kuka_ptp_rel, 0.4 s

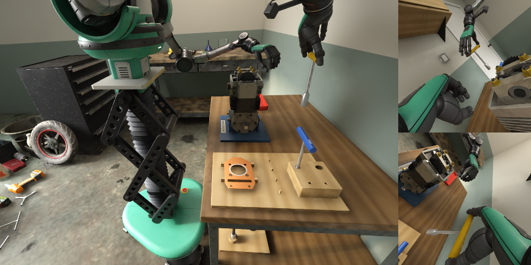R joints 108 44 -111 86 120 -43 -66, 587 -134 1132, 42 -6 -90, 7 100 -3, 96, tips 24 -11 121, 22 117 119, 4 119 125, -15 130 111, -33 115 94. L joints 18 24 0 93 85 -66 -60, 535 166 1041, 32 -49 -81, -42 69 -59, 16, tips 15 -31 124, 21 -62 125, 4 -62 125, -12 -63 122, -28 -65 109. Torso joints 378. Base. Camera 313 -736 1242, -11 85 -51, 99 9 -6

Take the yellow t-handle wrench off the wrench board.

R: PTP_REL {A1 10.21, A2 0.69, A3 -1.74, A4 14.44, A5 -5.95, A6 0.15, A7 17.35}
R: GRIP(95.7)
L: PTP_REL {A1 0.11, A2 0.01, A3 -0.01, A4 -0.08, A5 0.01, A6 -0.04, A7 0.04}
L: GRIP(16.2)
